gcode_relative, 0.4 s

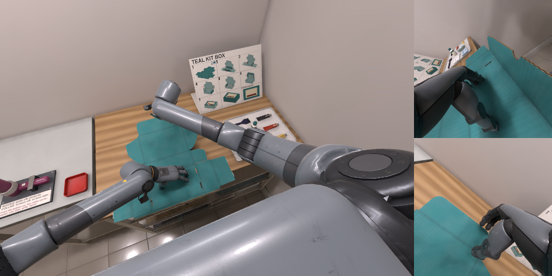R 673 -49 1003, -10 1 -99, 99 0 -10, 52, tips 17 12 124, 27 80 125, 6 81 124, -16 81 121. L 399 23 867, 2 -2 -100, -2 100 -2, 96, tips 17 10 122, 29 -105 124, 6 -107 125, -18 -107 121. Base. Camera 115 -25 1613, 51 -20 -84, -36 -93 0

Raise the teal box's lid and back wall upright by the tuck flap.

T1 G91 G1 X25.6 Y1.3 Z-40.1 A-0.3 B0.0 C-0.3 S49.1
T1 M100 (thumb) 0.3 2.7 -0.2
T1 M100 (index) -0.5 -0.3 -0.2
T1 M100 (middle) 0.0 0.2 0.3
T2 G91 G1 X0.0 Y0.0 Z0.0 A0.0 B0.0 C0.0 S84.7
T2 M100 (middle) 0.0 0.2 -0.9
